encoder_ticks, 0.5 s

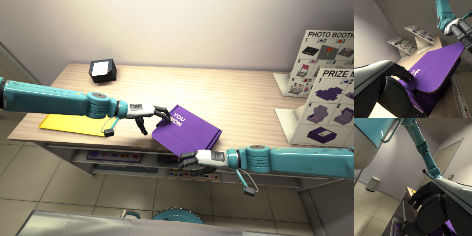R joints 67 48 -110 112 7 17 53, 302 -19 55, -15 61 -78, 19 79 58, 40, tips 15 19 125, 22 74 125, 4 74 125. L joints 96 48 -127 102 6 12 78, 458 111 73, -2 -38 -92, -45 83 -33, 93, tips 15 7 124, 21 -100 125, 4 -102 126. Torso joints 279. Base. Head 5 54. Camera 152 6 564, 58 5 -81, 8 -100 0
2811,2594,796,3318,2123,2243,2648,40,15,19,125,22,74,125,4,74,125,3136,2594,608,3208,2114,2187,2931,93,15,7,124,21,-100,125,4,-102,126,279,0,0,2048,2100,2666

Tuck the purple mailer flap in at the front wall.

2850,2629,770,3281,2113,2320,2672,40,15,19,125,22,74,125,4,74,126,3139,2591,604,3207,2114,2187,2934,92,15,8,125,21,-101,125,4,-99,125,279,0,0,2048,2099,2667
